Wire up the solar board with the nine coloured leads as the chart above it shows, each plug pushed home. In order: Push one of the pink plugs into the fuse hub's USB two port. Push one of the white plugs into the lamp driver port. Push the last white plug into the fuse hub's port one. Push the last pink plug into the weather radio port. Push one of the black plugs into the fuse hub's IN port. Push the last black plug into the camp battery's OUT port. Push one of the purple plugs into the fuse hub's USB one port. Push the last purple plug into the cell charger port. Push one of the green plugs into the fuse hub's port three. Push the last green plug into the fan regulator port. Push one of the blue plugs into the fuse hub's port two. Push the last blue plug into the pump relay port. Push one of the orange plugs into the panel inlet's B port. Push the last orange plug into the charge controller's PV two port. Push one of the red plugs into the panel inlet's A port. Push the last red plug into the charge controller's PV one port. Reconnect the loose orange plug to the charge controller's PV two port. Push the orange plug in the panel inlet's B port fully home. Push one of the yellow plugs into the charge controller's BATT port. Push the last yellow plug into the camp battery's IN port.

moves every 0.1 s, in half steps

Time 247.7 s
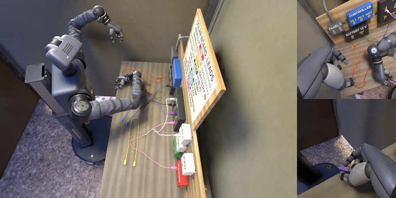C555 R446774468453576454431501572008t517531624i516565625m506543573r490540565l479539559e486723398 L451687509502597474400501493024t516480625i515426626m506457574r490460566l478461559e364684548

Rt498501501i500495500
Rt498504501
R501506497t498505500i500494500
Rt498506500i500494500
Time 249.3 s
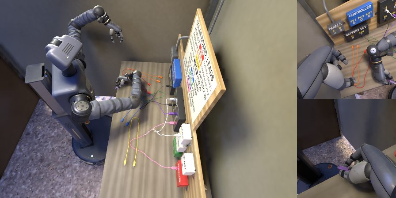C555 R447772469455575452428501570000t518536625i516556626m506544566r490540559l479540554e486722399 L452687509502597474400501493024t516480625i515426626m506457574r490460566l478461559e364684548

R508416483501456497500t501524490i505477489m500500497l500501498
R503410453502442499500t500522492i504479491l500501498
R495422415502438499500t501525490i505476489m500501498r499501499
R489438388503438501500t501528488i505473487l500501499
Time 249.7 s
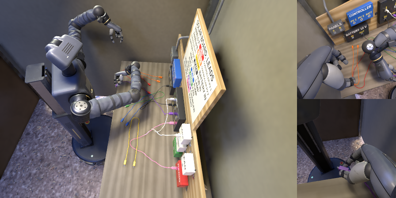C555 R448754459476577440408501538000t518535625i516556626m506544563r490541557l478541551e488712403 L451687509502597474400501493024t516480625i515426626m506457574r490460566l478461559e364684548

R492448374503440501500t502532485i506470484r500502499
R495450372502440499500t502533484i506469483e532454453
R503452372502438499500i506469483e532420453
R511456371501438502500e528412448
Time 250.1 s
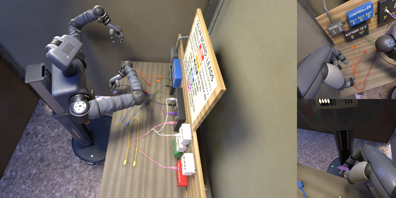C555 R448744432505579439400502494000t518536625i516556626m506545563r490543556l478542551e495701392 L452687509502597474400501493024t516480625i515426626m506457574r490460566l478461559e364684548

R523462370499440503500e520414446
R533466371499440503500e516412437
R544472373501442502500e509406430
R553476377501444502500e501400421
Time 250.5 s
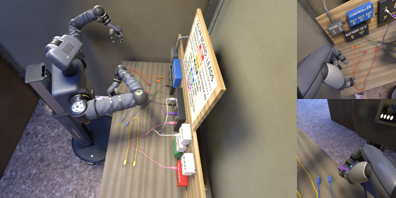C555 R456737405530580448412502452000t518536625i516556626m506545563r490543556l478542551e498682379 L452686509502597474400501493024t516480625i515426626m506457574r490460566l478461559e364684548

R563480380499446503500e489394414
R572486384499448503500e475394411
R580490388501450502500e462396405
R585494392501452502500e461426389
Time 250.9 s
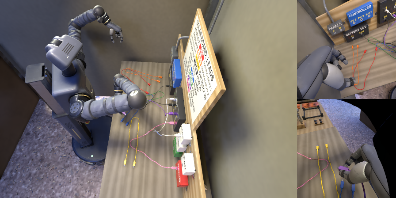C555 R472734382547581464437501422000t518536625i516556626m506545563r490543556l478542551e494660360 L451687509502597474400501493024t516480625i515426626m506457574r490460566l478461559e364684548

R589496394499454503500e466470367
R592498395499454503500e463504348
R593500397501454502500e449522333
R592504399500456500500
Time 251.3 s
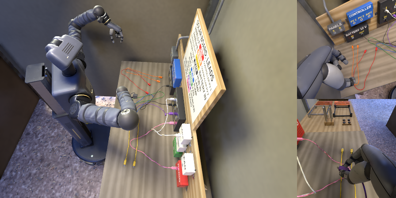C555 R489733363553582479463501407000t518536625i516556626m506545563r490543556l478542551e485658328 L452687509502597474400501493024t516480625i515426626m506457574r490460566l478461559e364684548

R591516412499462498500
R589530428498472497500e440570389
R588544445498482497500e463580429
R584558460497490495500e486580457
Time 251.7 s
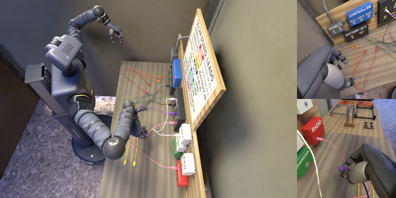C555 R511739345557582493487501401000t518536625i516556626m506545563r490543556l478542551e473672304 L451687509502597474400501493024t516480625i515426626m506457574r490460566l478461559e364684548

R579564470498494494500e500570478
R575568475500498493500e509564496
R574568478500500493500e516552506
R574570478500500493500
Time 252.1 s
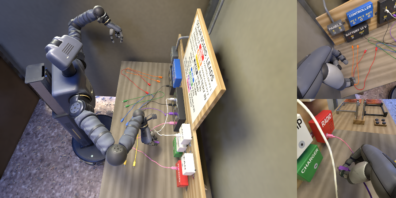C555 R526751340560580494489501401000t518536625i516556626m506545563r490543556l478542551e475685302 L451687509502597474400501493024t516480625i515426626m506457574r490460566l478461559e364684548

R575566480500498493500e522534519
R573560484e522532519
R564542489501500497500
R549524494
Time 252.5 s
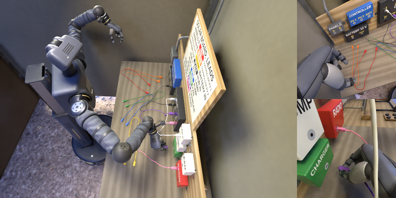C555 R543764336563577493489500401000t518536625i516556626m506545563r490543556l478542551e480690307 L452686509502597474400501493024t516480625i515426626m506457574r490460566l478461559e365684548

R525512498
Rt503531485
R499500498t502524490i505476489
Rt501515495i503484494m500501499
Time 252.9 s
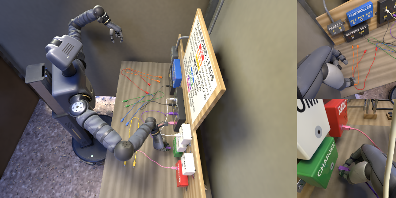C555 R547766336563577493489501401000t519536625i516556626m506545563r490543556l478542551e481691308 L451687509502597474400501493024t516480625i515426626m506457574r490460566l478461559e364684548

hold
Rt500516495
Rm500499500
R503498501
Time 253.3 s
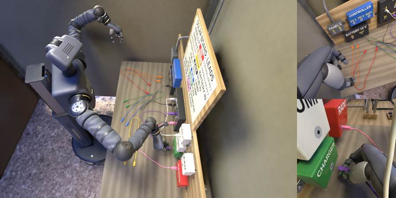C555 R547766336563577494489501401001t519535625i517556626m506546562r490543556l478542551e481691308 L451687509502597474400501493024t516480625i515426626m506457574r490460566l478461559e364684548

R512492500499498498500t501518494i502482493
R518488502
R516492502
R510498501
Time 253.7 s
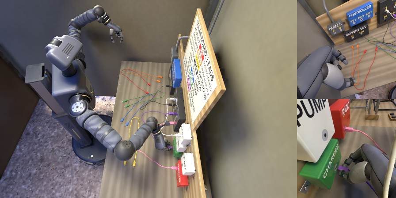C555 R549764336564576494490500401000t519535625i518557626m506545562r490543556l478542551e482690309 L451687509502597474400501493024t516480625i515426626m506457574r490460566l478461559e364684548

R507500500
R507500500t501518493i501481492m500500501
R510500501502502499500t502522492i502478490
R510502501502504499500t503525490i504475488
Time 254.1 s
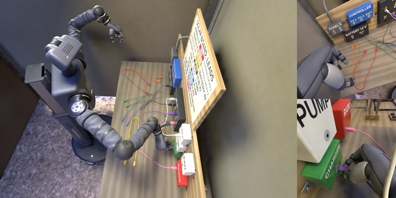C555 R550764336564577494490501401000t517535625i516556626m506545563r490543556l478542551e482691309 L451686509502597474400501493024t516480625i515426626m506457574r490460566l478461559e365684548

Rt505528487i506472486
Rt505532485i506469484
Rt505534483i507467481
R509502499t505534483i507466481
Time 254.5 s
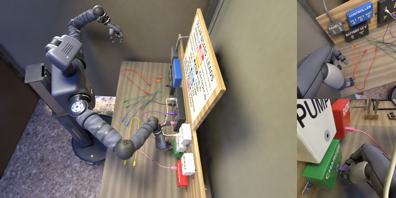C555 R550764336564576493488501401000t517536625i516556626m506545563r490543556l478542551e482691310 L451686509502597474400501493024t516480625i515426626m506457574r490460566l478461559e365684548

R504502499
R493502497498498501500t506534483
R485504495
Ri507467481
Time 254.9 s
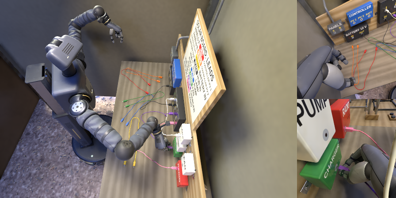C555 R549765336564577493489500401000t521536625i516556626m506545563r490543556l478542551e482691309 L452687509502597474400501493024t516480625i515426626m506457574r490460566l478461559e364684548

Rt500526489i505474487m500500499
R497500499t497517494i504481492m500501499r499501499
Rt495515495i503483493
Ri499481492
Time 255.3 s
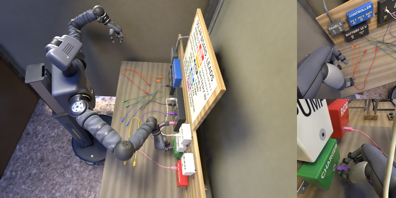C555 R548765336564577493489500401000t519535625i524556626m506546562r490544555l478542551e481691308 L451687509502597474400501493024t516480625i515426626m506457574r490460566l478461559e364684548

Rt501517494i496480491
Rt504518494i502482493
hold
hold
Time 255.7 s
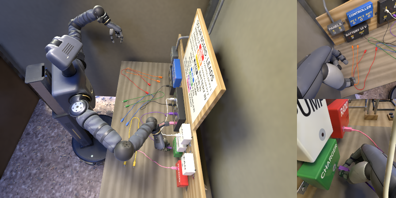C555 R548765336564577493489500401001t519535625i516556626m506546562r490544555l478542551e481691308 L451687509502597474400501493024t516480625i515426626m506457574r490460566l478461559e364684548

hold
hold
R504494502500492500500
R507490503500486500500t500517494m500499501r500500501
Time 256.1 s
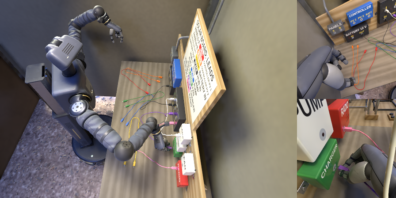C555 R549764336564577495491500400001t520536625i516557626m506546562r490544555l478542551e481691308 L452687509502597474400501493024t516480625i515426626m506457574r490460566l478461559e364684548

R508492502500490500500
R508498502
R508500502
R507500500
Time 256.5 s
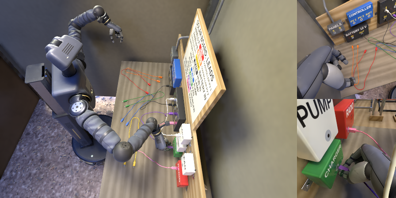C555 R550764336564577497496500400000t520536625i516557626m506545563r490544556l478542551e480690307 L451687509502597474400501493024t516480625i515426626m506457574r490460566l478461559e364684548

R507500500500502500500t500518493i504480491
R510502501500504500500t500522492i504477490
Rt501525490i505474488
Rt502529487i506471485
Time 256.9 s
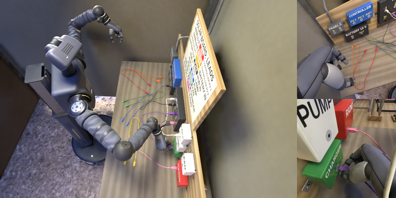C555 R550764336563577496494500400000t518536625i517556626m506545563r490544556l478542551e481690308 L451686509502597474400501493024t516480625i515426626m506457574r490460566l478461559e365684548

R511502502t503531485i506468482
Rt504534483i508466480
Rt503534483
hold
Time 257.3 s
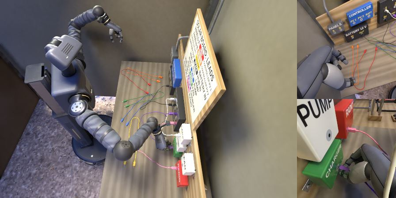C555 R550764336563577496494500400000t519536624i516556626m506545563r490544556l478542551e481691308 L451686509503597474400501493024t516480625i515426626m506457574r490460566l478461559e365684548

R506500501
R493502500502502499500
R486502500
R483504496502506499500t502533484i507466481
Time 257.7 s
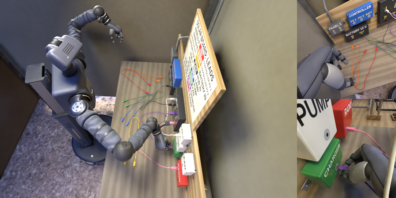C555 R549764336564577496493501400000t519536625i516556626m506545563r490544556l478542551e481691307 L452687509502597474400501493024t516480625i515426626m506457574r490460566l478461559e364684548

R490502495501508497500t500525489i505473487m500501499r500500499
Rt499517494i503481492
Rt499516495i503482493
hold
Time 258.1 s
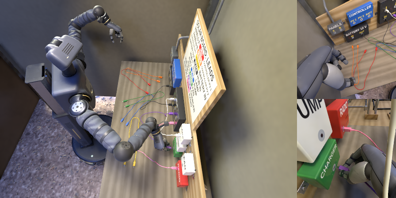C555 R548764336564576494489501401001t519535625i516556626m506546562r490543556l478542550e481691308 L451687509502597474400501493024t516480625i515426626m506457574r490460566l478461559e364684548

hold
hold
hold
R504500499499496503500
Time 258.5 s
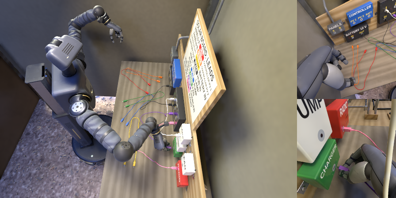C555 R548764336564576494489501401001t519535625i516556626m506546562r490543556l478542550e481691308 L451687509502597474400501493024t516480625i515426626m506457574r490460566l478461559e364684548

R506500498499490506500
R508500497499490506500
R506500498499492506500
R506498498499494503500
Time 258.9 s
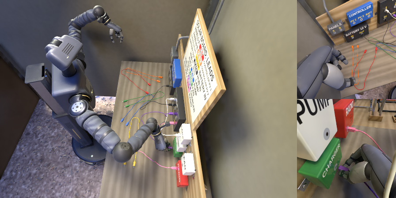C555 R549765336561579498496500400001t519535625i516556626m506546562r490543556l478542550e480691307 L451687509502597474400501493024t516480625i515426626m506457574r490460566l478461559e364684548

R507498500
R507500500
R507500500
R507502500500502500500
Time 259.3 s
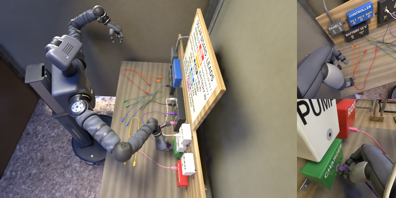C555 R550765335561579498497500400001t517535625i516556626m506546562r490543556l478542550e480691307 L451687509502597474400501493024t516480625i515426626m506457574r490460566l478461559e364684548

R510502501500504500500t502521492i504479491m500499501
Rt503524490i505476489
R507502500502502499500t504527488i506473486
Rt504530486i506469484e502492503
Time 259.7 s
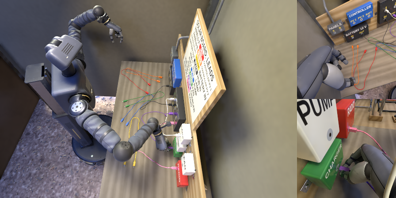C555 R551765335561579497495500400000t517535625i516556626m506545563r490543556l478542550e481691308 L451687509502597474400501493024t516480625i515426626m506457574r490460566l478461559e365684548

R508502502t505533484i507467481
Rt505535483i507466480
hold
hold
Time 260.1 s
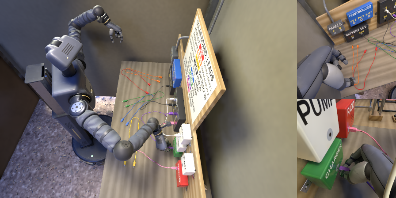C555 R551765336561579497495500400000t517536625i516556626m506545563r490543556l478542550e481690308 L451686509502597474400501493024t516480625i515426626m506457574r490460566l478461559e365684548

R496502501499502498500
R485500503499504496500
R484500501499506496500t504532485i507469483
R488498500501508494500t502524490i504476488m500501499
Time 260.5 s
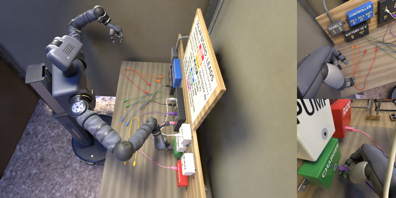C555 R549765336563577495491500400000t519535625i516556626m506545563r490543556l478542550e481690308 L452687509502597474400501493024t516480625i515426626m506457574r490460566l478461559e365684548

Rt501517494i503483493e502512499
hold
hold
hold
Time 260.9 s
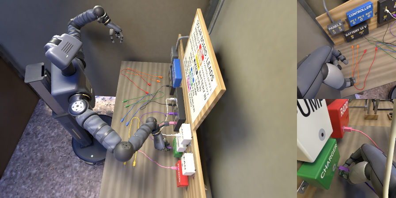C555 R548765336564577494490501401001t519535625i516556626m506546562r490543556l478542550e481691308 L451687509502597474400500493024t516480625i515426626m506457574r490460566l478461559e364683548

hold
hold
hold
R479510501499500498500
R463522505
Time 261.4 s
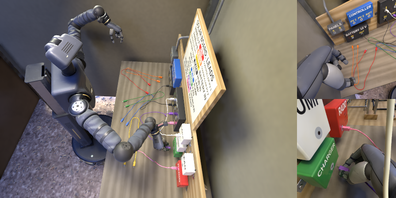C555 R545766336564576493490500401001t519535625i516556626m506546562r490543556l478542550e481692307 L452687509502597474400501493024t516480625i515426626m506457574r490460566l478461559e364683548

R458530506501500497500
R466530506501500497500
R473530503
R482526502
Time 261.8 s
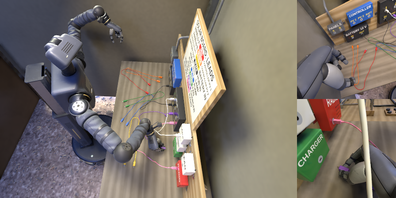C555 R539772337565575494490500401001t519535625i516556626m506546562r490543556l478542550e480695307 L451687509502597474400501493024t516480625i515426626m506457574r490460566l478461559e364683548

R491516501
hold
hold
Rt500509498i502491497
Rt500501500i500499500
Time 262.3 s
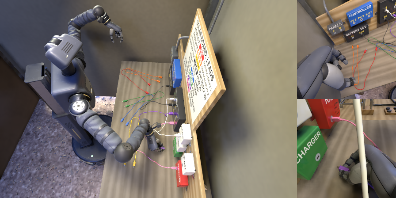C555 R538774337565575494490500401001t519534625i516556626m506546562r490543556l478542550e481696307 L451687509502597474400501493024t516480625i515426626m506457574r490460566l478461559e364683548

Rt500499500i500502500
Rt500498500i499503500
Rt500497499i499504499
Rt499493499i499509500m500499503r500499502l500499501
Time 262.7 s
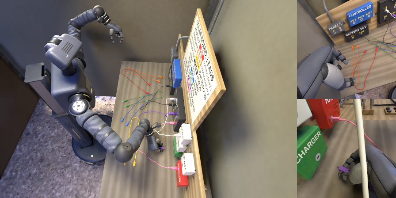C555 R538774337565575494490500401006t519531625i516558625m507546562r490543556l478542550e481696307 L451687509502597474400501493024t516480625i515426626m506457574r490460566l478461559e364683548

Rt498493499i499511500r500496504l501498505
Rt497496500i499510500m500499505r500499505l500499504
Rm500499507r500499503l501498504
Ri500504500m500500505r500501504l501499504
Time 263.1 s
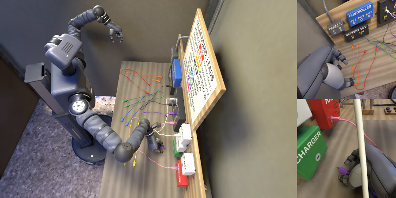C555 R538773337565575494490500401016t516525625i515569625m507544568r490541560l478540555e481696307 L451687509502597474400501493024t516480625i515426626m506457574r490460566l478461559e364683548

Rt499501500i500502500m500501504l501499504
Rt499505499i500498500m500500504r500499504
Rt500509498i501492499m500499501r500499500l500501499
Rm500500497r500500497l501500497
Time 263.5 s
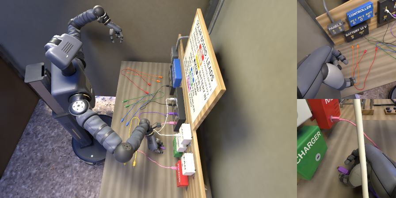C555 R538774337565575494490501401012t516529624i515568625m507544573r490540564l479539558e481696307 L451687509502597474400501493024t516480625i515426626m506457574r490460566l478461559e364683548

Rt500504499i501496499m500500497r500500497l501500497
Rt499494501i499502501m500500502r500500502l500500502
Ri499503501m500499504r500501503
Rr500500503
